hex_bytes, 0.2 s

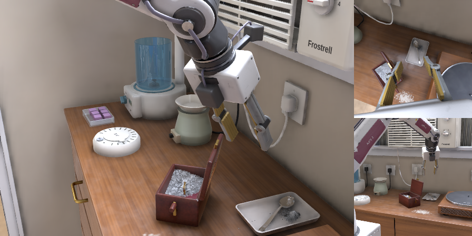R 125 317 660, 38 86 33, 75 -7 -66, 60. Camera 527, 0 40 92, 100 0 0

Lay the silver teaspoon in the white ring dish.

8097F179E7ED80380594E
